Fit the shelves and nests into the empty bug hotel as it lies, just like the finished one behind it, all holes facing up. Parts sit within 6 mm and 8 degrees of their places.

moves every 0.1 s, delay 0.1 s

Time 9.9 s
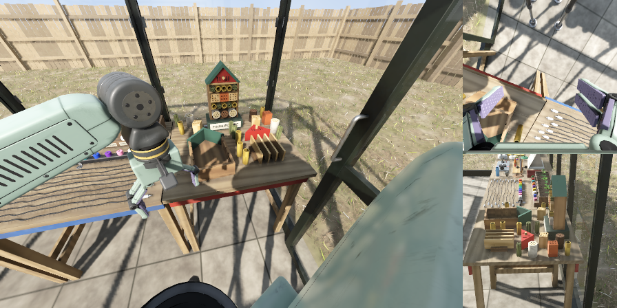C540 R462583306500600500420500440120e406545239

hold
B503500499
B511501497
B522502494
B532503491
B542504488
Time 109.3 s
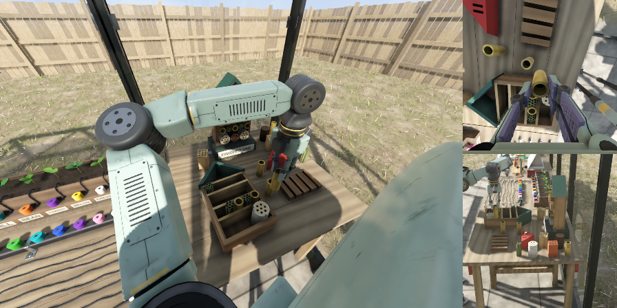C540 R535589336500600501552500415030e451542315

R437496510
R438501511e457518474
R436501511
R439501510
R444502509e472499465
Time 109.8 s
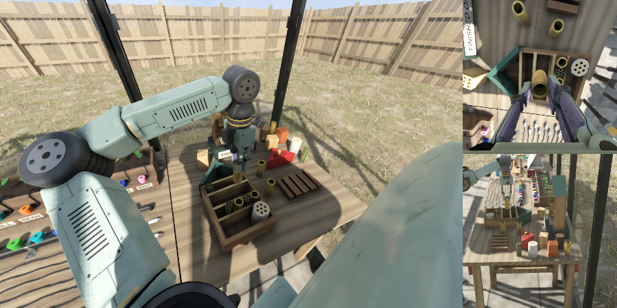C540 R501587341501600500552500415030e427549300

R461509507e481495472
R479515504e489503486
R492512502e495506496
Re498502499
R501500500
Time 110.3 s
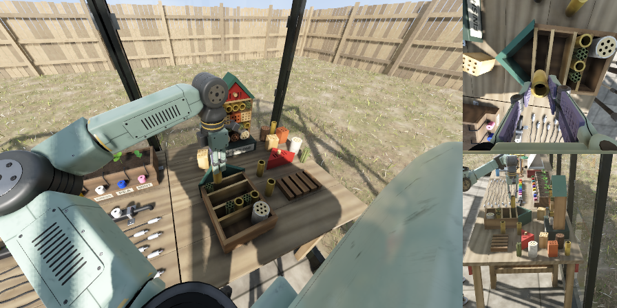C540 R487591344500600500552500415030e418551289

hold
hold
hold
R500507500
R500514500
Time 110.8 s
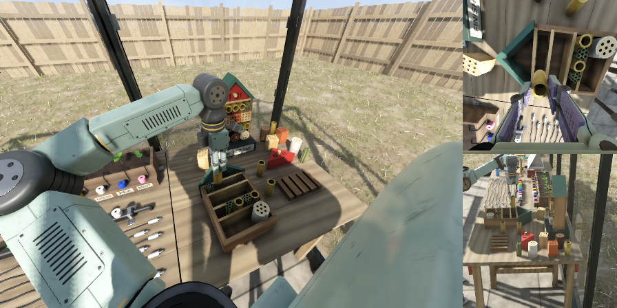C540 R487592344500600500552500415030e418551289

R500519500500500499500
R500521500
R500523500
R499526500
R499527499
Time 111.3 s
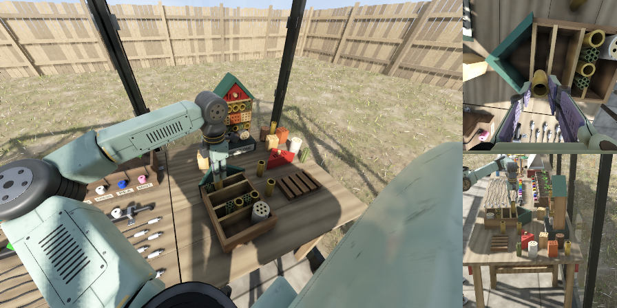C540 R487604344501600500552500415030e416556289

R498525499
R499521500
R499517500
R500509500
R500502500
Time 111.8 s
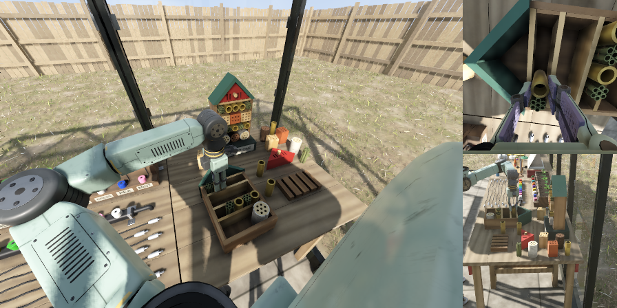C540 R486615344501600500552500415030e414562289

hold
hold
R500500500500500500510
R500500500500500500508
hold
hold
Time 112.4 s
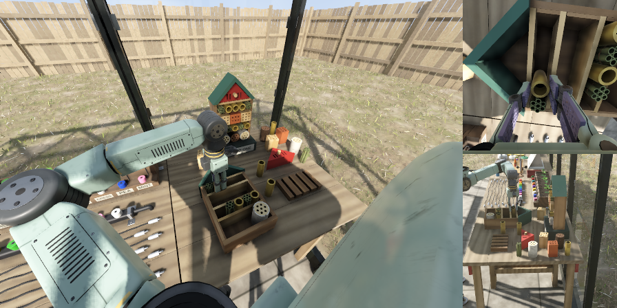C540 R486615344501600500552500415038e414562289

R501493500
R503482500
R513476501500501500500
R529477502
R544484503500502501509
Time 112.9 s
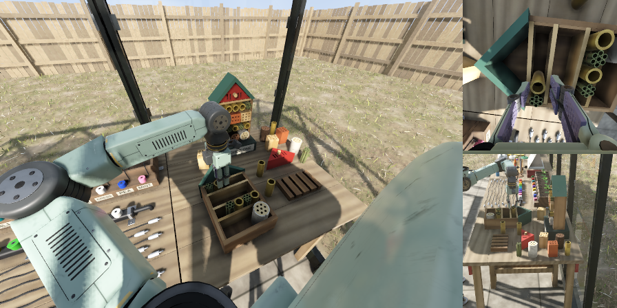C540 R489609344501600500552500415038e416559291

R554493503500503501500
R558499503500503500500
R559500504500503499500
R560500504500504499500
R557500504500503500500
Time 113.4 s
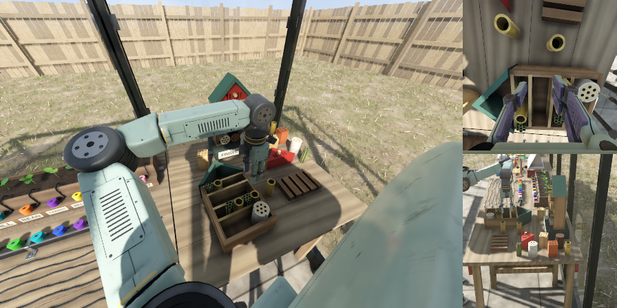C540 R520605346500600500547500412047e435552309

R547503503501502500500
R530510502
R515512501500501499500
R506507501
hold
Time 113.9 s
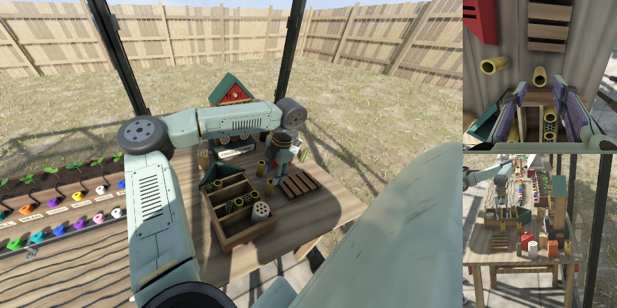C540 R539608347500600500544500410047e453552320

hold
hold
R500510500
R500519500
R500521500
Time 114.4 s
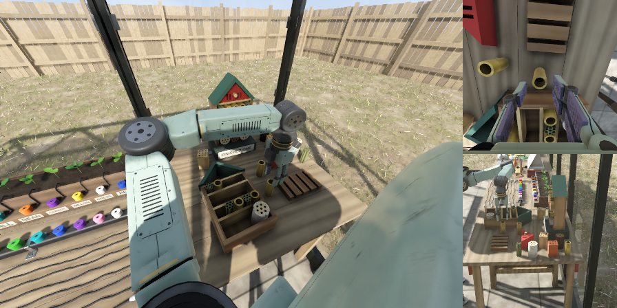C540 R539611347500600500544500410047e452553320

R500518500500500500480
R499512500
R500505500
R500501500
hold
